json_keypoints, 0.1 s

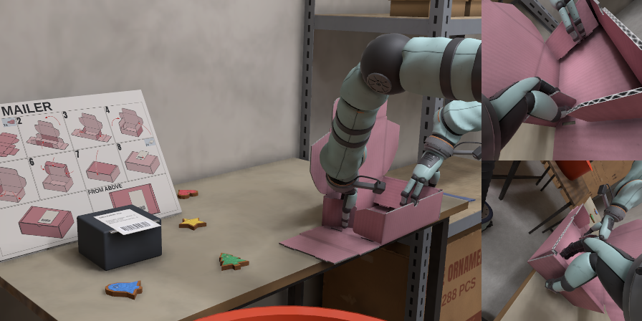R 535 -126 33, 16 -7 -98, 4 100 -6, 52, tips 13 11 105, 18 71 106, 4 82 105. L 600 62 15, 10 0 -99, -50 86 -6, 0, tips 15 -34 104, 21 -44 105, 3 -44 104. Base. Camera -171 1102 471, 70 -67 -25, -69 -73 1
{"right": {"points": [515.7, -117.4, 151.4, 533.9, -161.8, 35.6, 537.0, -89.9, 31.0], "thumb": [12.6, 11.4, 104.8], "index": [17.8, 70.7, 105.6], "middle": [3.5, 81.6, 105.5]}, "left": {"points": [587.4, 62.7, 134.7, 594.7, 70.8, 14.8, 604.8, 53.6, 15.9], "thumb": [15.3, -33.8, 103.9], "index": [21.4, -43.5, 105.4], "middle": [2.9, -43.7, 104.1]}, "base": [0.0, 0.0, 0.000]}

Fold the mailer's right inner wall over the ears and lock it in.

{"right": {"points": [516.7, -117.2, 149.1, 536.4, -158.8, 33.6, 538.0, -93.8, 28.9], "thumb": [12.6, 15.0, 104.4], "index": [17.8, 66.2, 105.6], "middle": [3.5, 77.5, 105.5]}, "left": {"points": [586.4, 62.3, 121.1, 593.6, 71.2, 1.3, 603.6, 53.9, 2.2], "thumb": [15.4, -54.0, 95.0], "index": [16.8, -31.2, 99.8], "middle": [3.5, -38.8, 101.4]}}
